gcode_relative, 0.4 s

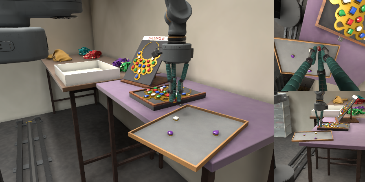R 565 -92 71, -2 -1 -100, 44 90 -1, 16. Camera 98 -652 325, 46 84 -30, 87 -49 -3

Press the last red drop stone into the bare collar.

G91 G1 X28.5 Y80.3 Z-1.5 A0.0 B-0.1 C-1.8 S9.9
